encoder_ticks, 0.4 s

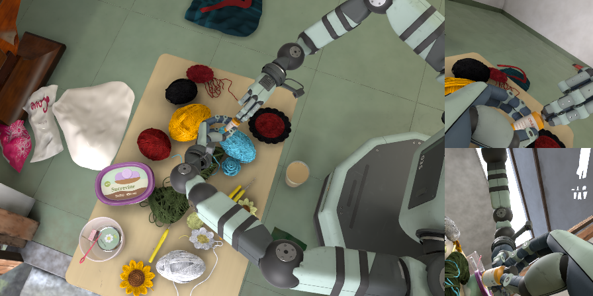R joints 106 29 20 90 -65 -9 -91, 552 -41 433, 43 70 -57, 1 63 78, 8, tips 14 28 104, 20 47 105, 6 50 105, -9 36 47. L joints 90 19 64 51 -1 -61 -10, 573 -11 416, -66 -67 -33, -75 61 25, 15, tips 13 -25 104, 20 -52 105, 5 -54 105, -9 -36 47. Torso joints 161. Camera 456 366 1424, 11 -29 -95, -94 -35 0
3257,2373,2280,3069,1312,1950,1016,8,14,28,104,20,47,105,6,50,105,-9,36,47,3073,2262,2771,2627,2040,1359,1936,15,13,-25,104,20,-52,105,5,-54,105,-9,-36,47,161

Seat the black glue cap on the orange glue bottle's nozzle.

3260,2435,2366,3301,1439,2337,1264,0,15,38,101,19,42,104,5,46,103,-9,35,47,3074,2262,2771,2629,2041,1361,1936,1,16,-49,95,19,-43,102,4,-41,99,-9,-36,47,161
